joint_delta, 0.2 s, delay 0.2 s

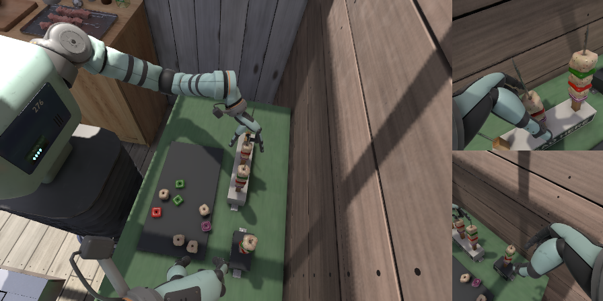R joints 93 80 -59 98 -97 74 -160, 545 -211 374, -8 41 -91, 98 18 0, 19, tips 13 17 104, 13 62 105, 5 36 62. L joints 48 31 -13 96 72 -95 70, 601 140 165, 0 -46 -89, -100 1 0, 60, tips 13 9 104, 13 -89 104, 6 -37 62. Torso joints 236. Base. Camera 566 -229 751, -4 51 -86, 98 17 6

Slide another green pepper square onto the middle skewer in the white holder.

R500500500501500500501501t500500500i500500500m500500499 L510543502556551425560486t500492499i500515493m500500500 B500500500
